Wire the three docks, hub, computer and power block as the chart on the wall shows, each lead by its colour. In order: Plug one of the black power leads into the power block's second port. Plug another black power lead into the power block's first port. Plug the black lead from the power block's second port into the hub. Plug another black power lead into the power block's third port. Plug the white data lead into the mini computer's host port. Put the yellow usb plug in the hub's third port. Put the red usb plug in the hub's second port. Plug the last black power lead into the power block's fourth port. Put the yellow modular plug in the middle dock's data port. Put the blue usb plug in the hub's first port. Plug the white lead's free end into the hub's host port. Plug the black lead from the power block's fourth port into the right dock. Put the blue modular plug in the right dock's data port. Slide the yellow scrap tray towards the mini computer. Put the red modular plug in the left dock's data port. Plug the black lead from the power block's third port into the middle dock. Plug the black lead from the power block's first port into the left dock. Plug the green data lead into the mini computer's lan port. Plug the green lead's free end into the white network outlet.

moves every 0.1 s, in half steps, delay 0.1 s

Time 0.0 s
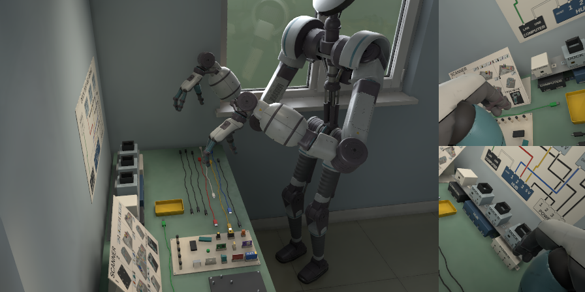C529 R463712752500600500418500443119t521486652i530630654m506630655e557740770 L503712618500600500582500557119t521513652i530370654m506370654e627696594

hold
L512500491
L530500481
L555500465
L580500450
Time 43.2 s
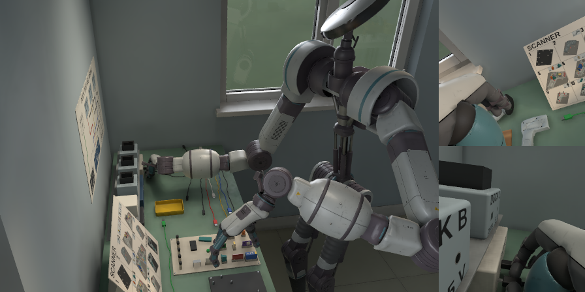C529 R408789705454585525501472596000t525545633i529571636m509556578e548741669 L515712480500600500589500546119t521514652i530370654m506370654e645683455

R487500494
R485500495
R485502495
R487500494500500500500
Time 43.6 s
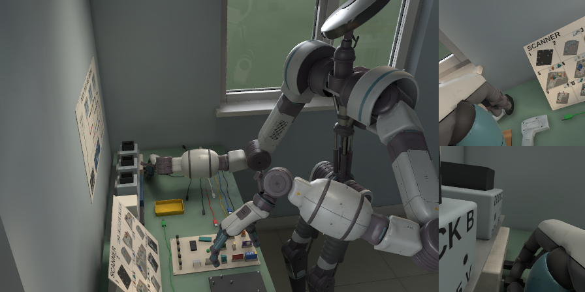C529 R407789704454585525501472596000t522545633i527572636m509556578e547740669 L515712480500600500589500546119t521514652i530370654m506370654e645683455

hold
hold
R498502498t505512494i503486492
R502502502t502504498i501495498
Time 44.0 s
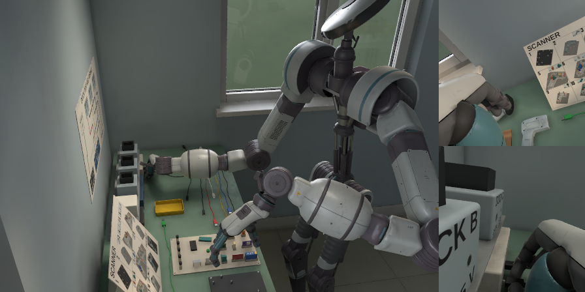C529 R406789704454585525501472596000t521545633i527572636m509556578e546740668 L515712480500600500589500546119t521514652i530370654m506370654e645683455

R502502502t500499500i500501500
R502502500
R509500502500494500500t499499500
R518500507500488500500t500499500i500501500
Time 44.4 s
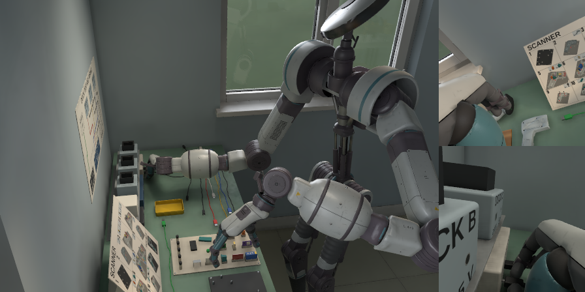C529 R407789704454585525501472596001t522544633i527573637m509556578e547740668 L515712480500600501589500546119t521514652i530370654m506370654e645683455

R522500510500484500500t500497500i500503500
R522500508500484500500t500497499
R513500504500488500500t500497500
R504502501t500499500i499501499m500499504
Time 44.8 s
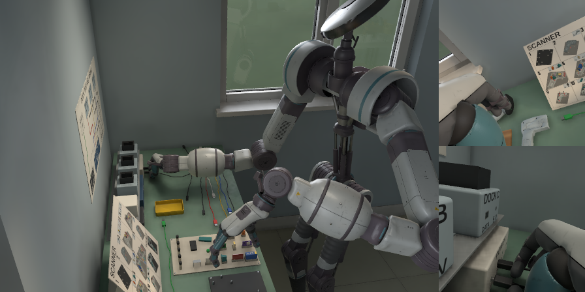C529 R411789706452585520491472596005t522541632i527576637m509556578e555743673 L515712480500600501589500546119t521513652i530370654m506370654e645683455

Rt502500501i500500499m500499507
Rm500500507
Rt502502501i500497500m500499511
R500502500t501505500i500495500e499498506
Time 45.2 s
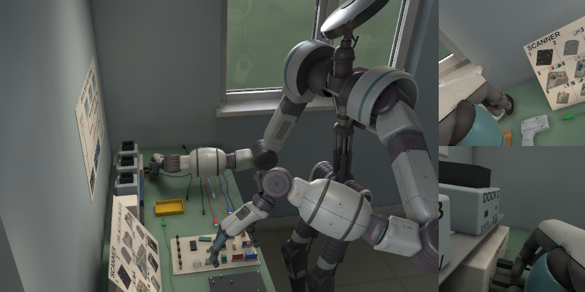C529 R411789706451585519489472595005t523540633i527576636m509555586e556743674 L515712480500600501589500546119t521513652i530370654m506370654e645683455

R500504500500502500500i501495500
R500504500t501504500i501494500
Rt500503500i500495500
R496500499t500502498i500497498m500500499
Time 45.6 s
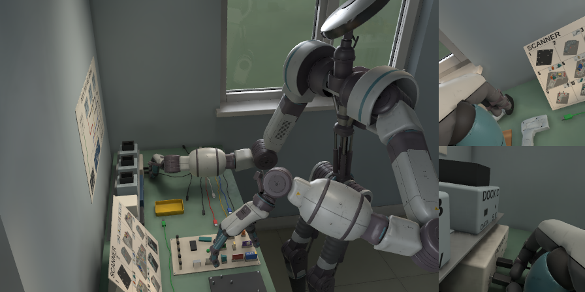C529 R411790706452585520490472596000t524544634i527571636m509554593e556743675 L515712480500600500589500546119t521514652i530370654m506370654e645683455

R491500498t501509495i502492494m500500497
R489498496t503515491i503486490m500499496
R487498494t503516491i503485491m500500496
R482496493t504517491i504483491m500500496
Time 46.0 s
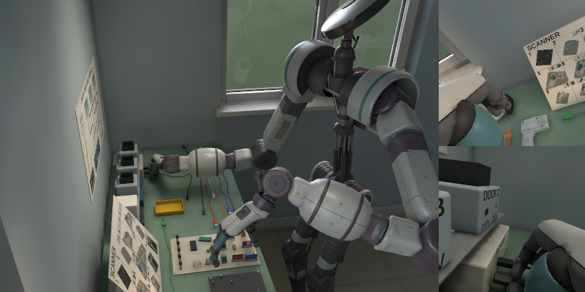C529 R411790706452585520490472596000t523545633i527570635m509554590e555742675 L515712480500600500589500546119t521514652i530370654m506370654e645683455

R480496493m500500496
R482496493i503483490m500500496
Rt505517491m500500496
hold
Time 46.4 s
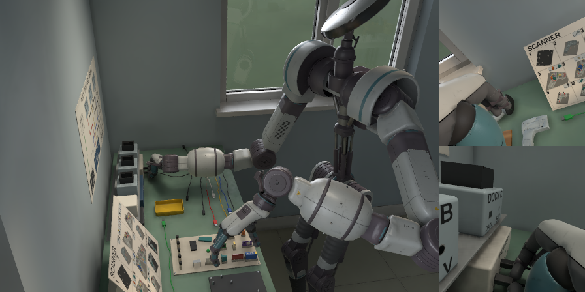C529 R409789705452585520491472596000t522545633i527571636m509554585e554742674 L515712480500600500589500546119t521513652i530370654m506370654e645683455

Rm500500496
Rt503513494i503487493m500500498
R496500499t501504498i501495498m500500501
R502500500500500500500t500499500i499500500
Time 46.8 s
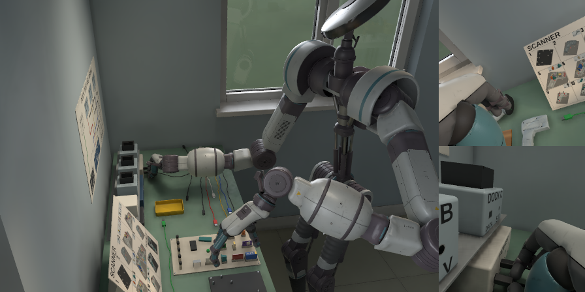C529 R409789705451585520490472596000t522545633i528571636m509554581e554742674 L515712480500600500589500546119t521514652i530370654m506370654e645683455

R502502500i499501500
R504502501t500499500
R521492502500498500500t500498500i500501500
R540480505498494500500t500496500i500503500
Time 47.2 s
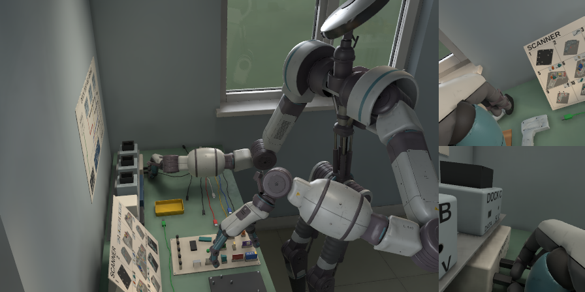C529 R410789705451585520490472596000t522544633i527572636m509554583e554742674 L515712480500600501589500546119t521514652i530370654m506370654e645683455

R554458506496480499500t501493500i499507499m500500503
R559442499493468497500i499507499m500500506e592508571
R564448482491458496500t501496500m500500507e599500586
R564468460489450494500t501498500m500500506e597492588
